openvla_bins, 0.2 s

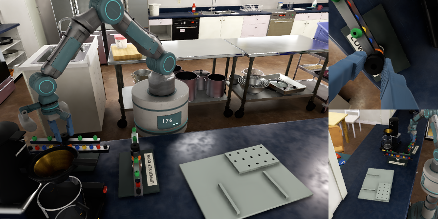R -440 119 929, 1 86 51, -70 37 -60, 34. Base. Camera 720, -1 -86 -52

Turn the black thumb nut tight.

128 128 128 128 128 128 126 128 128 128
